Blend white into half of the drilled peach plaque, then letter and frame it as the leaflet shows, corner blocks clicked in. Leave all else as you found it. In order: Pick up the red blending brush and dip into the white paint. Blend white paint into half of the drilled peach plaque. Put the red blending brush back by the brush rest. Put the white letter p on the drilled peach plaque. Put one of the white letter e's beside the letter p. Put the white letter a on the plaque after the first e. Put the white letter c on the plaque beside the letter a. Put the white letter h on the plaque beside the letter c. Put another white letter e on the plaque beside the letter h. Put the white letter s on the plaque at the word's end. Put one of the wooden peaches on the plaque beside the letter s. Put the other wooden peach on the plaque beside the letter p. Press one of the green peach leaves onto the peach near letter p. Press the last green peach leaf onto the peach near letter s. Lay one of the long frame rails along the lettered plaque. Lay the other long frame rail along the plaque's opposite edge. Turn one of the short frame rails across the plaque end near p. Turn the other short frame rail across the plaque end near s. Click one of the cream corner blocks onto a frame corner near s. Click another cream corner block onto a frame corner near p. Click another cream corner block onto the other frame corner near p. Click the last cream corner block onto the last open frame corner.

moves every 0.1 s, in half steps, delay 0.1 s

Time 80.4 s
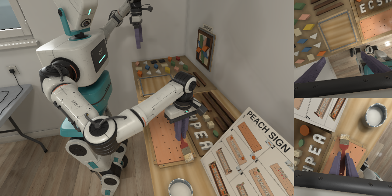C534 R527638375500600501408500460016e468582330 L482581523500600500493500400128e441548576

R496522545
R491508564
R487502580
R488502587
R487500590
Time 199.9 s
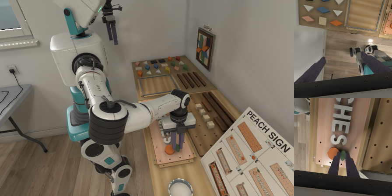C534 R523655374500600500599500515019e473565323 L434581551500600500542500409128e373548577

R500502500500500500515
hold
hold
hold
hold
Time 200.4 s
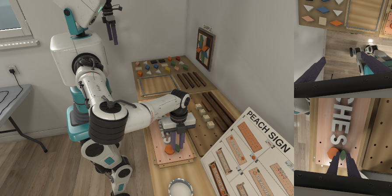C534 R523655374500600500599500515033e473565323 L434581551500600500542500409128e373548577

hold
hold
hold
R499488498
R502472499500502500500
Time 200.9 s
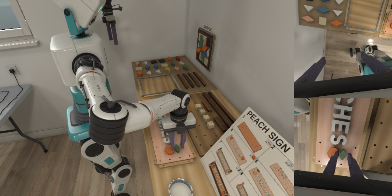C534 R523655374500600500599500515034e473565323 L434581551500600500542500409128e373548577

R520458500499512498500
R544456502500522500496
R570472503500534500500
R584490502500540500495
R570498503500534500500
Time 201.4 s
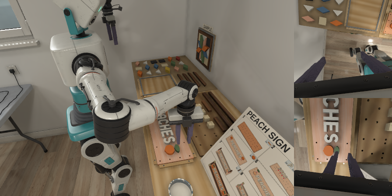C534 R534646374500600500600500495034e480567327 L434581551500600500542500409128e373548577

R546498501499522498500
R520498500499510498500
R507500500
R502500499500500497500
R500500500
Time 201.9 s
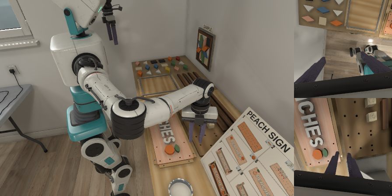C534 R542646375499600500598501481029e484568329 L434581551500600500542500409128e373548577

hold
hold
B500500501
B500500509
B500500525
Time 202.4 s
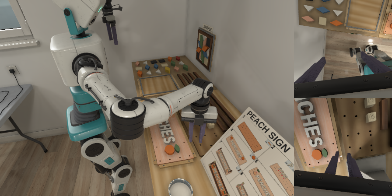C534 R543646375500600500598500481029e485568330 L434581551500600500542500409128e372548577

R500500503 L498500501 B500500542
B500500556
R500500503 B500500563
R501500502e502492503 Le493494498 B500500565
B500500561
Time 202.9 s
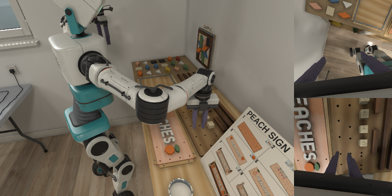C534 R552646399500600500600500498029e502568344 L416581554500600500556500417128e351548570

B500500552
B500500537
R500500497 B500500520
hold
R500500497 L502500499
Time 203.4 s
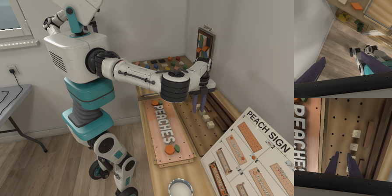C534 R557646425500600500599500514029e517567362 L397581555500600500570500428128e330548559

hold
hold
hold
R511500502
R528500504
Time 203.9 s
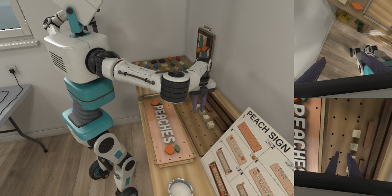C534 R557646424500600500599500514029e517567361 L397581555500600500569500428128e330547559

R550500510
R570500513
R585500514
R591500514
R594500515
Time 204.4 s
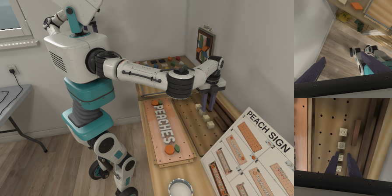C534 R575646427500600500599500514029e525570374 L397581555500600500569500428128e330547559

R594500515
R588502514
R578508514
R552514509
R525518504
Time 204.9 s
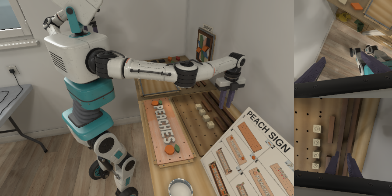C534 R597647431499600501599501514029e532573397 L397581555500600500569500428128e330547559

R510514500
hold
R502500499
hold
hold
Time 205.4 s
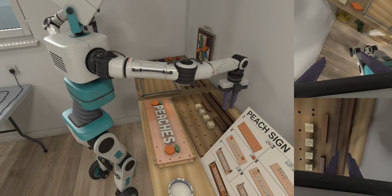C534 R599649431500600500599500514029e532574399 L397581555500600500569500428128e330547559

hold
R500508500
R500516500
R500526500
R501530502
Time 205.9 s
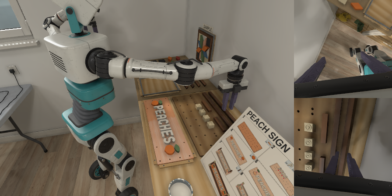C534 R599651431500600500599500514029e532575399 L397581555500600500569500428128e330547559

R500528500
R500520500
R500510500
hold
R500500500
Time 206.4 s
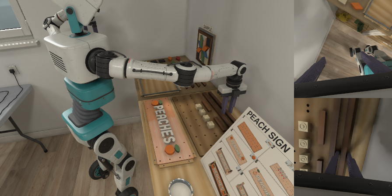C534 R599657431500600500599500514029e532577400 L397581555500600500569500428128e330547559

R500500500500500500479
hold
hold
hold
hold
